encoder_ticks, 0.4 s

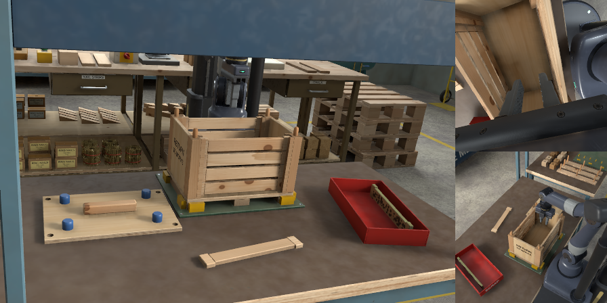R joints 20 -3 107 0 75 -110, 313 -94 275, 0 -1 -100, -100 0 0, 28. Torso joints 481. Base. Camera 1649 -642 635, -87 36 -34, 35 93 10
2277,2013,3270,2043,2904,795,28,481,0,0,2048

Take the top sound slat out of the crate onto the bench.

2340,1942,3408,2048,2842,730,28,481,0,0,2048
